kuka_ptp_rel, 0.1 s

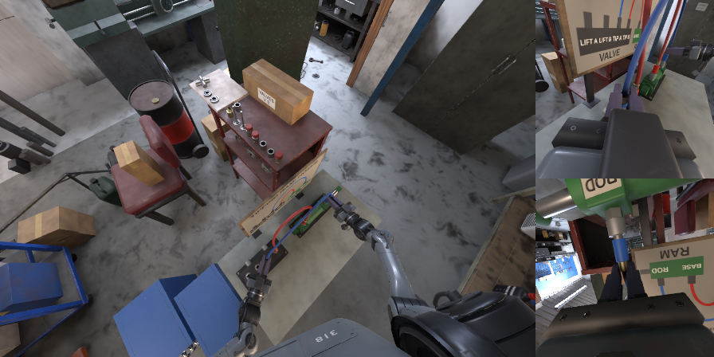R joints -18 13 27 67 -43 22 -6, 396 -418 163, 94 22 -27, -22 97 0, 14. L joints -9 20 -80 72 49 23 25, 235 -20 162, 79 -60 -15, -61 -80 0, 14. Torso joints 756. Base. Camera 218 -20 1028, 40 -14 -90, -33 -95 0

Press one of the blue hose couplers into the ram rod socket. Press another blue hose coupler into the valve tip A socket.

R: PTP_REL {A1 0.20, A2 0.14, A3 -0.33, A4 -1.04, A5 0.03, A6 0.46, A7 -0.28}
R: GRIP(0.4)
L: PTP_REL {A1 -0.15, A2 -0.22, A3 0.16, A4 -0.74, A5 -0.09, A6 0.12, A7 0.07}
L: GRIP(0.2)
